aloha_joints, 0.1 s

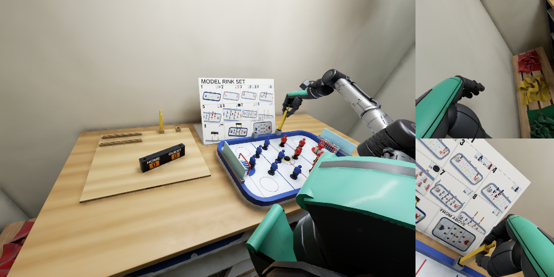R joints 106 103 -82 54 96 -63 -25, 311 -822 161, 8 -3 -100, 88 -47 9, 0, tips 15 37 124, 16 59 125, 7 45 63, -11 43 56, -22 42 51. L joints -35 61 86 126 89 -97 7, 314 462 233, 0 0 -100, -100 0 0, 96, tips 15 12 123, 21 -106 124, 4 -106 125, -13 -107 122, -28 -104 102. Torso joints 229. Base. Head -46 29. Camera 127 -65 438, 54 -63 -56, -71 -70 10
[-0.606, 1.062, 1.508, 2.207, 1.557, -1.696, 0.129, 1.00, 0.015, 0.012, 0.123, 0.021, -0.106, 0.124, 0.004, -0.106, 0.125, -0.013, -0.107, 0.122, -0.028, -0.104, 0.102, 1.850, 1.797, -1.427, 0.938, 1.677, -1.102, -0.432, 0.00, 0.015, 0.037, 0.124, 0.016, 0.059, 0.125, 0.007, 0.045, 0.063, -0.011, 0.043, 0.056, -0.022, 0.042, 0.051, 0.229, 0.000, 0.000, 0.000, -0.799, 0.501]

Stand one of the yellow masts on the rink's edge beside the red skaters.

[-0.606, 1.062, 1.507, 2.207, 1.557, -1.695, 0.129, 1.00, 0.015, 0.012, 0.123, 0.021, -0.106, 0.124, 0.004, -0.106, 0.125, -0.013, -0.107, 0.122, -0.028, -0.104, 0.102, 1.847, 1.799, -1.442, 0.939, 1.689, -1.089, -0.434, 0.00, 0.017, 0.049, 0.119, 0.018, 0.047, 0.121, 0.007, 0.045, 0.064, -0.011, 0.044, 0.055, -0.022, 0.042, 0.051, 0.229, 0.000, 0.000, 0.000, -0.796, 0.500]
